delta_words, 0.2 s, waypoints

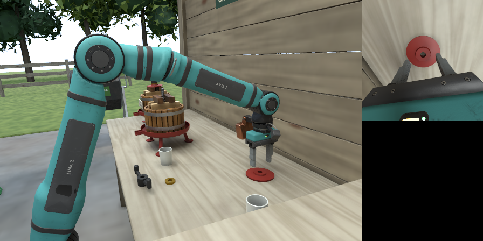R 277 398 831, 0 100 0, -91 0 -42, 64. Camera 457, -1 26 96, 100 5 0

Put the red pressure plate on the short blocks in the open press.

R left 2 down 24 away 2 tipaway 0 open 1
